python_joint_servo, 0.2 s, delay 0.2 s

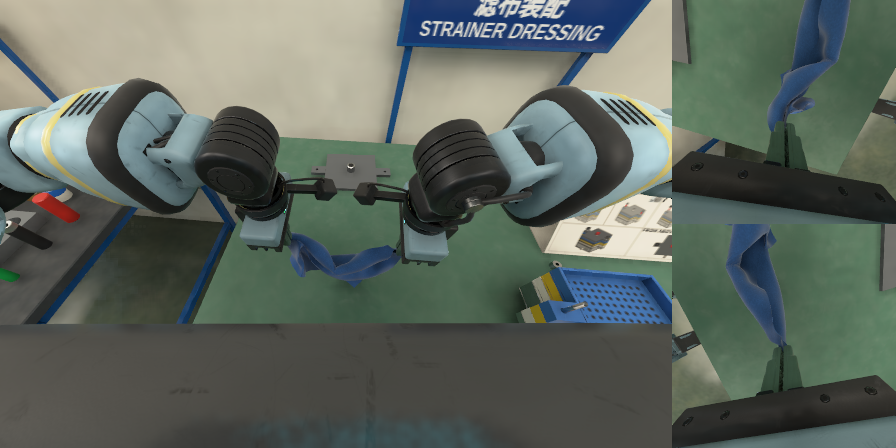R joints 114 37 -90 133 -94 91 12, 352 -122 213, 14 -1 -99, 99 -9 14, 2. L joints 112 33 -89 127 85 -91 -1, 374 95 214, 14 -2 -99, -99 9 -14, 2. Torso joints 462. Base. Head 0 54. Camera 151 0 569, 58 0 -81, 0 -100 0
right.servo_j([1.986, 0.644, -1.575, 2.326, -1.635, 1.588, 0.204])
right.gripper.move(0.002)
left.servo_j([1.956, 0.571, -1.547, 2.221, 1.491, -1.582, -0.012])
left.gripper.move(0.002)
torso.move(0.462)
base.move(0.000, 0.000, 0.000)
head.move(-0.001, 0.950)

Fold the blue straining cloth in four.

right.servo_j([1.952, 0.647, -1.622, 2.178, -1.657, 1.540, 0.055])
right.gripper.move(0.003)
left.servo_j([1.908, 0.546, -1.573, 2.064, 1.460, -1.549, -0.142])
head.move(-0.003, 0.950)
